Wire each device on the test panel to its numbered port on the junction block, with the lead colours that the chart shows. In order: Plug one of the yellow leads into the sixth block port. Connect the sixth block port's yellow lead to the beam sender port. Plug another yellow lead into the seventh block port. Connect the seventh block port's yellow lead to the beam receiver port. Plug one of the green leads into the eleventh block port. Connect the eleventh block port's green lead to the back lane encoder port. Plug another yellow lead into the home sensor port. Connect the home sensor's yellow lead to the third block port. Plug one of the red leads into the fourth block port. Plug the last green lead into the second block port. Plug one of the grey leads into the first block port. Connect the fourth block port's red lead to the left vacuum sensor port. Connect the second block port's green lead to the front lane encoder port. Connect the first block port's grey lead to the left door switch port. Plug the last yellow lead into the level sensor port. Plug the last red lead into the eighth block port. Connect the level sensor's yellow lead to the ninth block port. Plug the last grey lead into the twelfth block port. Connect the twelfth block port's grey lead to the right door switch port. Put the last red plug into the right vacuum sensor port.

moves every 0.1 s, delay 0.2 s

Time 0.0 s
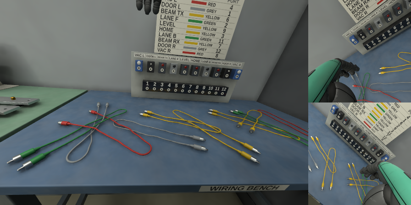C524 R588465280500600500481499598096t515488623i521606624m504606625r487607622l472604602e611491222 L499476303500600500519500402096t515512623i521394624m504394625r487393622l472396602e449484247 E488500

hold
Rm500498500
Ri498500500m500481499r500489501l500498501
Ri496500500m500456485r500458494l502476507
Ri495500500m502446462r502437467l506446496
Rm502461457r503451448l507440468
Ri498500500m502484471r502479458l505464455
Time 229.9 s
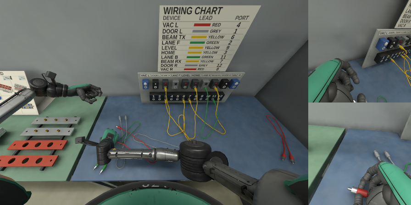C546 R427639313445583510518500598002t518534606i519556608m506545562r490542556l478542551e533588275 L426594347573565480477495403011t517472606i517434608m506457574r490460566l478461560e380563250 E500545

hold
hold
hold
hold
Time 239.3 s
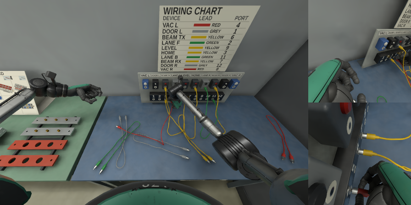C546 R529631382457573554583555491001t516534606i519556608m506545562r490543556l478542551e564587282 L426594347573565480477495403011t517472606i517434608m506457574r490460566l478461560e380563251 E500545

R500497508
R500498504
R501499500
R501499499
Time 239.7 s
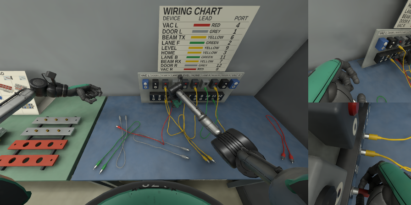C546 R529632383457573554583555491001t515535606i518557608m506545562r490543556l478542551e564587283 L426594348573565480477495403011t517472606i517434608m506457574r490460566l478461560e380563251 E500545

hold
hold
hold
Rt502510495i502490495 L504506489501510501500t499506501i499495500
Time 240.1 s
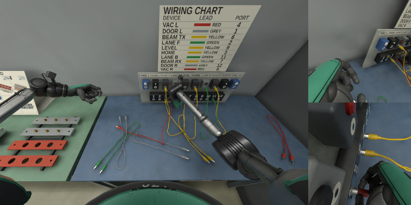C546 R529632381457572554583555492001t516534606i519556608m506545562r490543556l478542551e565587281 L426595347573565480477495403011t517472606i517434608m506457574r490460566l478461560e380563250 E500545

Rt499500500i500499500 L507512479502521503500t499511500i499489500
Rt500499500i500501500 L509515474502526503500t498514505i498485506
Rt500498500i500501499 L509515474502526503500t498515511i498483514
R502497500t501498499i500501499 L509516473503526503500t499512513i499491512
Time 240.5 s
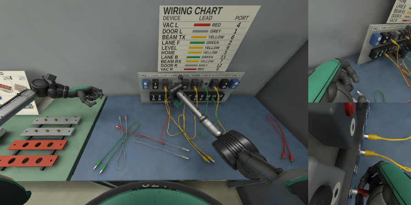C546 R529631382457572554583555492003t515533607i518558609m506545562r490543556l478542551e565587281 L427598341566568468459496409023t516480607i516426608m506457574r490460566l478461560e382565253 E500545

R505493498t501497499i500502499e508498500 L509515473503526503500t499507508i500496506
R509486491t501493501i499508500m500499504r500498504l500499503 L509515473503526502500i500499502
R513480484t501497500i499507500m500499506 L510514472503526502500
R515477478500498499500i499504500m500500507r500498507l501498506 L510515471504526502500
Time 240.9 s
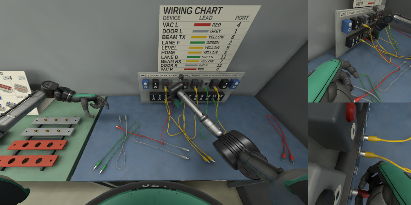C546 R530629381457572554583555492007t516530606i518560608m506545563r490543556l478542551e568587280 L430605329548572449429497430044t515494621i515413622m506457574r490460566l478461560e385568256 E500545

R514474476501495499500m500500506 L510514472504526501500t500501501
R512471482502489497500m500500505r500500504l500500503 L510515472504526501500
R509469490503482495500m500500504r500500502l500500502 L510515472504526501500
R506469496504477495500r500500502 L509515472504526500500t499500500
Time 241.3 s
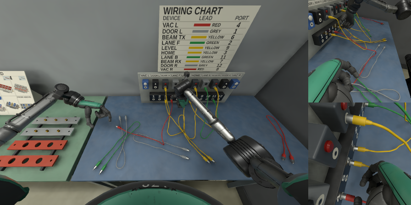C546 R536619372456572553584554496012t517528606i517566608m506544571r490541563l479539557e577589275 L434611317525575439408498460045t514494621i515412622m506457574r490460566l478461560e387571258 E500545

R505468498505475495500e526487499 L509515471503526500500
R505468499506475495500r500500501l501500501 L509515471503526500500
R506469499506475495500 L509515471504525499500
R508472497507475496500 L509515471504524498500e502503499
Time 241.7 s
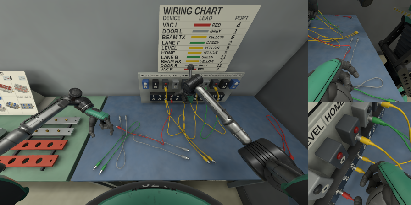C546 R538606370446573542584546527012t517528606i517566608m506544574r490541565l478539559e588584274 L437618305501579439400499497045t514494622i515412622m506457574r490460566l478461560e389573258 E500545

R511474496507475497500 L508517472503523499500
R514479493507475497500 L506520476502519499500
R517483492508475498500 L505524480502515499500
R519487490508474499500 L502527485501510499500
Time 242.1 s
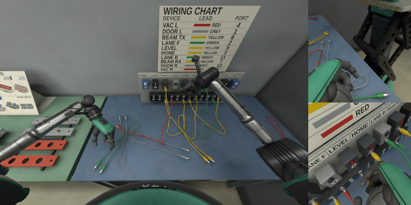C546 R541595368438573529571537560012t517528606i517566608m506544574r490541566l479539559e598580270 L439626294482582446405499531045t513494622i515412622m506457574r490460566l478461560e390575258 E500545

R522490489508474500500 L500527489501505499500
R525494487508475501500 L499518494
R527497485509475502500 L500507498
R529499484509475502500 L500501500500500500500
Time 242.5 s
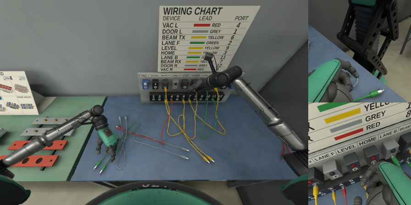C546 R549590363432572513545527585012t517528606i517566608m506544574r490541566l479539559e609575261 L440637288476583449410500543045t513494622i515412622m506457574r490460566l478461560e392578256 E500545

R530500483508475503500
R529501483508475504500
R528502484508474505500
R526507485507474505500
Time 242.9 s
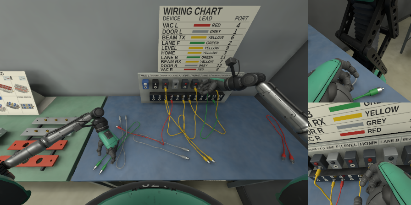C546 R561590356428569497511516598012t517528606i517566608m506544574r490541566l479539559e615571252 L440637288476583450410500543045t513494622i515412622m506457574r490460566l478461560e392578256 E500545

R522510487506476505500
R513508492504485504500
R505503497502494502500
hold
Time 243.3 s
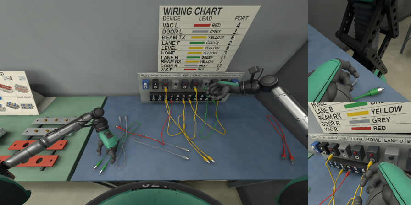C546 R572593350428566479477506597012t517528606i517566608m506544574r490541566l479539559e613573253 L440637288476583450410500543045t513494622i515412622m506457574r490460566l478461560e392578256 E500545

hold
L503504487
L506508476500499500500
L507512473
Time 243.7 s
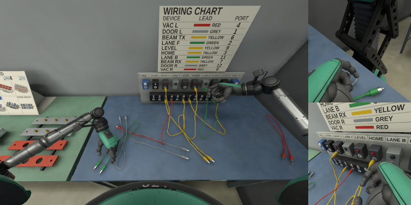C546 R572593349428565478475505597012t517528606i517566608m506544574r490541566l479539559e613574254 L440637288476583450410500543045t513494622i515412622m506457574r490460566l478461560e392578255 E500545

L505513478500499500500
L503515487
L499514496
L493509504
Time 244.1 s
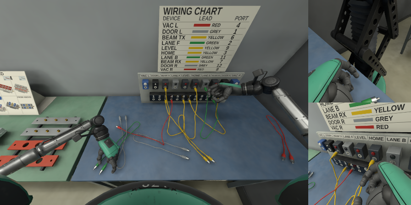C546 R572593349428565478475505597012t517528606i517566608m506544574r490541566l479539559e613574254 L442643278477583449409500542045t513494622i515412622m506457574r490460566l478461560e390579250 E500545

L487504507
L486500507
L489500505t500501500
L494500503
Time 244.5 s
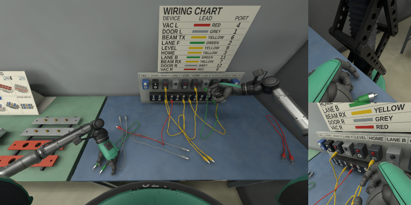C546 R572593349428565478475505597012t517528606i517566608m506544574r490541566l479539559e613574254 L439646279477583449409500542045t514494622i515412622m506457574r490460566l478461560e390579250 E500545

hold
hold
Lt500499498i500502496
Lt501495492i501508487
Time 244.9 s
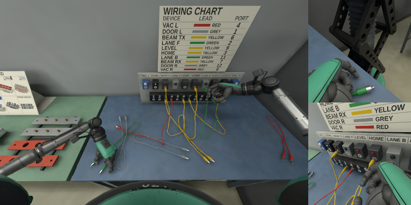C546 R572593349428565478475505597012t517528606i517566608m506544574r490541566l479539559e613574254 L437646280477583449409500542045t514494622i515412622m506457574r490460566l478461560e390578251 E500545

Lt502488485i501511486
Lt502488488i502510491
Lt501490493i501510497
L500500500t501492498i501506499
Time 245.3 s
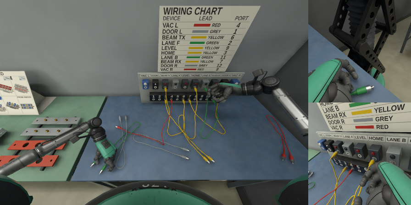C546 R572593349428565478475505597012t517528606i517566608m506544574r490541566l479539559e613574254 L437646280477583449409500542030t516485610i516423609m506457574r490460566l478461560e390578251 E500545

Lt501491499i501505500
Lt500496500i500501500
Lt500501499i501505498m500500499r500500499l501500499
Lt500503500i500502500m499500500r500500501l501500500
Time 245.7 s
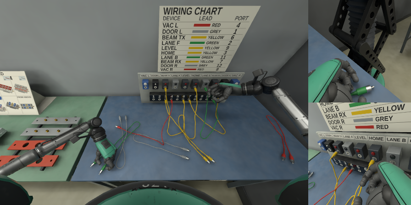C546 R572593349428565478475505597012t517528606i517566608m506544574r490541566l479539559e613574254 L437646280477583449409500542015t517474606i517431608m506457574r490460566l478461560e390578251 E500545

Lt500498500i500502501r500500501
Lm500500501
Lt500496499i500505499m501500500r500500499
Lt501490496i502511495m501500497r500500497l500500498
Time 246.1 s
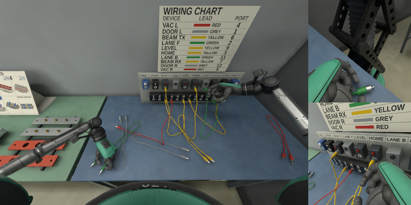C546 R572593349428565478475505597012t517528606i517566608m506544574r490541566l479539559e613574254 L437646280477583449409500542014t517474606i517434608m506457574r490460567l479461559e390578251 E500545

Lt500499500i500501499m500499500r500500499l499500500
Li499496501m500500501r500500501l500500501
Li499494503
L501500500t500502501
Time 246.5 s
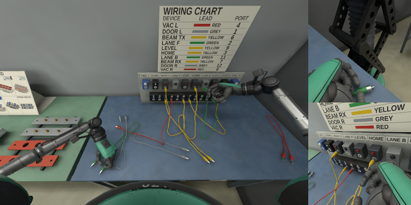C546 R572593349428565478475505597012t517528606i517566608m506544574r490541566l479539559e613574254 L437646280477583449409500542006t517468605i518439606m506456573r490460565l478461559e390578251 E500545

hold
hold
L500500501
hold
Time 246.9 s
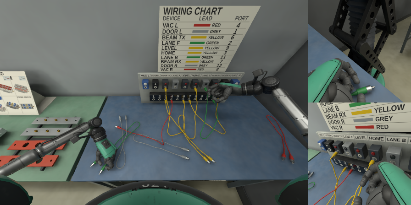C546 R572593349428565478475505597012t517528606i517566608m506544574r490541566l479539559e613574254 L437646280477583449409500542011t517471606i518435608m507457574r490460566l479461560e390579251 E500545

hold
L500501499
L500502499
L499505497
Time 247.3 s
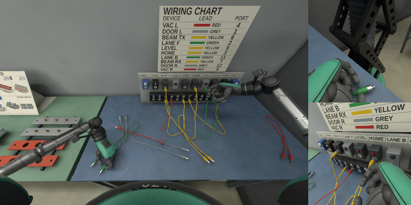C546 R572593349428565478475505597012t517528606i517566608m506544574r490541566l479539559e613574254 L437646280477583449409500542011t517471606i518435608m507457574r490460566l479461560e390579251 E500545

L499507496
L498508495
L498507496
L499505498
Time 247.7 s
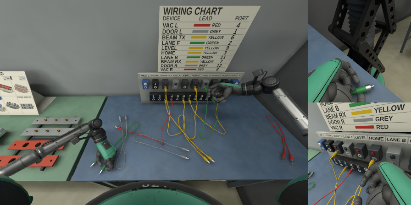C546 R572593349428565478475505597012t517528606i517566608m506544574r490541566l479539559e613574254 L436648279477583449409500542011t517471606i518435608m507457574r490460566l479461560e390579250 E500545

L500502499
Lt500497500i500503500
Lt500495500i500505500
Li501505500
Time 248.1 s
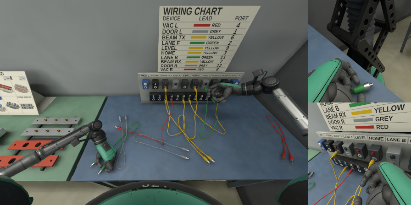C546 R572593349428565478475505597012t517528606i517566608m506544574r490541566l479539559e613574254 L436650278477583450409500542011t517471606i518435608m507457574r490460566l479461560e390579250 E500545

Li501505500
Lt500503500i501505500
Li500503500
Lt500494497i501507496m500500499r500500499l500500499
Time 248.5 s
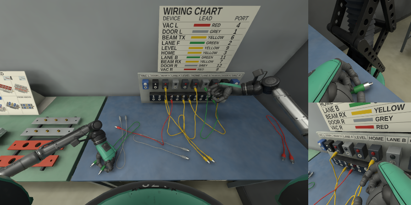C546 R572593349428565478475505597012t517528606i517566608m506544574r490541566l479539559e613574254 L436650278477583450409500542004t518467606i519441608m507457574r490460566l479461560e390579250 E500545

Lt501485494i502512492m500500497r500500497l500500497
L499500499t502480490i504516489l501500497
L499497499m500500497r500500497
L499492500i504516490m500500497r500500497l501499497
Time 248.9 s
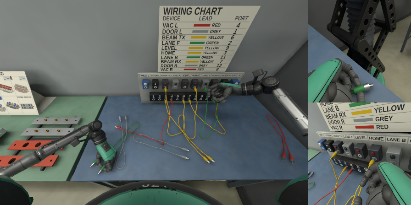C546 R572593349428565478475505597012t517528606i517566608m506544574r490541566l479539559e613574254 L436650278477583450409500542001t518467606i519444607m507457572r490460564l479461558e390579250 E500545

L500485500t502487493i503513492m500500497r500500497
L500479500t501491496i502510495m500500497r500500497l500500498
L500474500t501493497i502508496m500500497r500500497l500500498
L500472500m500500497l500500498
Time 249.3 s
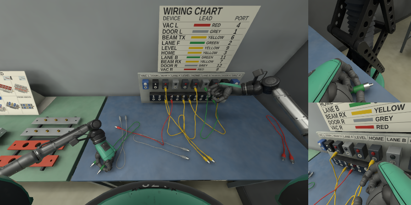C546 R572593349428565478475505597012t517528606i517566608m506544574r490541566l479539559e613574254 L436646278477583449409500542001t518466606i519443607m507457568r490460561l479460555e388577249 E500545

L499481500m500500497r500499498l500499498
Li501509495m500499498r500499498
Lm500499498l500499499
Lm500499499r499499499l500499499
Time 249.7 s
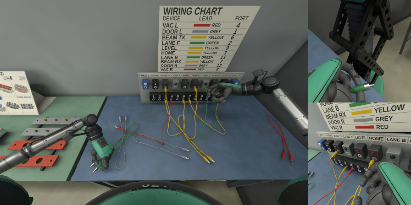C546 R572593349428565478475505597012t517528606i517566608m506544574r490541566l479539559e613574254 L436637278477583450409500542001t518466606i520443608m507456564r490460558l479460552e386574249 E500545

L502500501500498501500
L508498506501489502500
L514496512502480504500r500498499
L517495514501475505500t501491496i501510495
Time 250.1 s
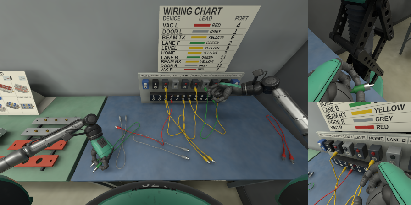C546 R572593349428565478475505597012t517528606i517566608m506544574r490541566l479539559e613574254 L437637279477583449408499539002t518466606i520443608m507455563r490459557l478458551e386574248 E500545

L518495514501473505500e494493495
L518495514501473505500t501490495i501512493
L518494514501473505500t502488494i502513492
L518494514500474505500t502486492i503515490
